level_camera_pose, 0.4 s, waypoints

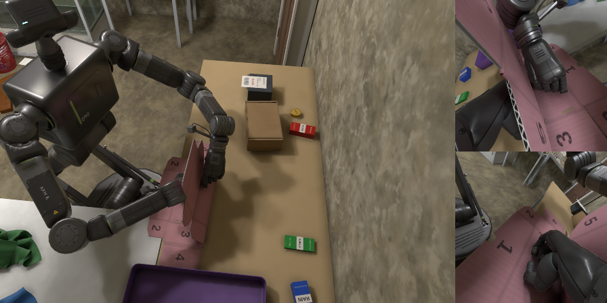R -153 1057 567, 6 100 0, 8 0 100, 5, tips 17 31 104, 19 60 104, 7 43 73, -10 41 65, -21 39 58. L -68 1010 614, -19 98 9, 8 -8 99, 35, tips 17 -13 110, 15 -82 111, 6 -43 74, -10 -40 66, -21 -39 59. Base. Camera 1053, 1 81 59, 100 -1 0
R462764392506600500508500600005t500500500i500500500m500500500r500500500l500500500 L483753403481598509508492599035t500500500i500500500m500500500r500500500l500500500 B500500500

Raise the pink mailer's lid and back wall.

R461767392505600499508500600009t501499502i499505504m500500499r500500499 L492748413481598510508492599025t501492495i500502500l500500499
